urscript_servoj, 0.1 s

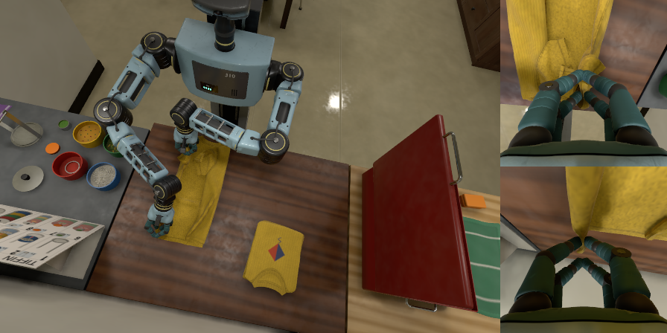R joints 78 22 -89 77 45 -75 -30, 645 -114 849, 55 -16 -82, 1 98 -19, 0, tips 18 -8 132, 19 7 132, -19 3 131, -19 -7 132. L joints 88 3 -89 109 -100 91 25, 322 -91 904, 12 -6 -99, 17 -98 8, 0, tips 19 4 131, 19 -5 133, -19 -9 132, -19 8 133. Torso joints 638. Base. Camera 711 149 1783, -39 2 -92, -19 98 10
servoj([1.3571, 0.3816, -1.5620, 1.3485, 0.7848, -1.3012, -0.5226]) # right
rq_move(255) # right
set_thumb([0.018, -0.008, 0.132]) # right
set_index([0.019, 0.007, 0.132]) # right
set_middle([-0.019, 0.003, 0.131]) # right
set_ring([-0.019, -0.007, 0.132]) # right
servoj([1.5281, 0.0563, -1.5493, 1.8966, -1.7412, 1.5805, 0.4394]) # left
rq_move(255) # left
set_thumb([0.019, 0.004, 0.131]) # left
set_index([0.019, -0.005, 0.133]) # left
set_middle([-0.019, -0.009, 0.132]) # left
set_ring([-0.019, 0.008, 0.133]) # left
set_torso([0.638])
set_base([0.000, 0.000, 0.0000])

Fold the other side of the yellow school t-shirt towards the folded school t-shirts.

servoj([1.3568, 0.3315, -1.5747, 1.3120, 0.7688, -1.3207, -0.5148]) # right
set_thumb([0.018, 0.019, 0.114]) # right
set_index([0.019, -0.031, 0.102]) # right
set_middle([-0.019, -0.033, 0.101]) # right
set_ring([-0.019, 0.030, 0.103]) # right
servoj([1.5314, 0.1166, -1.5773, 1.9781, -1.7531, 1.6352, 0.6670]) # left
set_thumb([0.019, -0.023, 0.114]) # left
set_index([0.019, 0.036, 0.100]) # left
set_middle([-0.019, 0.031, 0.103]) # left
set_ring([-0.019, -0.032, 0.102]) # left
